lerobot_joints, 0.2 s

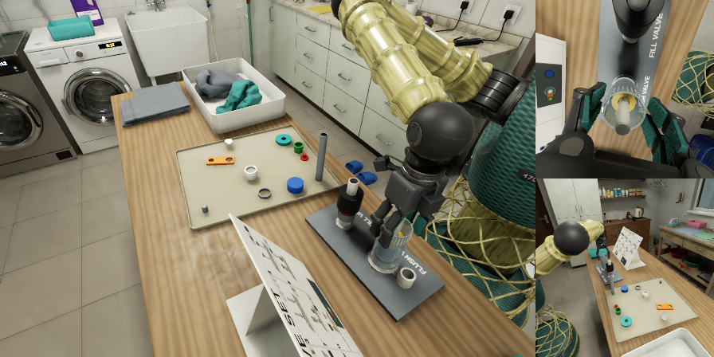R joints 130 36 60 108 -61 -77 -13, 683 -101 134, 1 0 -100, -96 29 -1, 69. Torso joints 457. Camera 1102 39 612, -43 -60 -67, -79 61 -3
{"j1.pos": 129.5, "j2.pos": 35.5, "j3.pos": 60.4, "j4.pos": 107.9, "j5.pos": -61.2, "j6.pos": -77.4, "j7.pos": -12.5, "grip.pos": 61, "t1.pos": 456.5}

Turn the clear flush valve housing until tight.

{"j1.pos": 126.3, "j2.pos": 36.5, "j3.pos": 64.4, "j4.pos": 107.5, "j5.pos": -63.2, "j6.pos": -80.2, "j7.pos": -37.3, "grip.pos": 61, "t1.pos": 456.9}
